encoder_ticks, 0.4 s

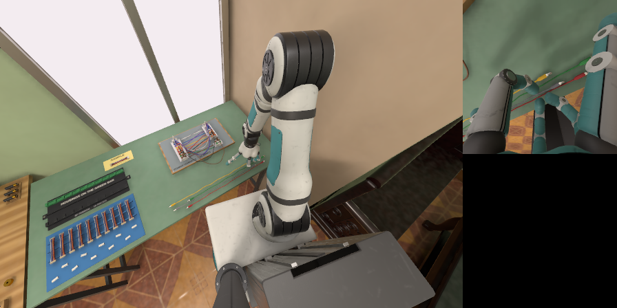R joints 9 26 135 -1 20 155, 407 -53 48, -2 0 -100, -95 -31 2, 16, tips 0 -16 132, 113 -37 129, 10 13 133, -10 13 133, -112 -37 129. Torso joints 701. Base. Camera 6 166 832, 50 -15 -85, -29 -96 0
2145,2341,3587,2036,2280,3807,16,0,-16,132,113,-37,129,10,13,133,-10,13,133,-112,-37,129,701,0,0,2048

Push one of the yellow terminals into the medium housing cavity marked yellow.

2124,2453,3512,1964,2317,3924,16,0,-16,133,113,-37,129,10,13,133,-10,14,132,-113,-37,129,701,0,0,2048
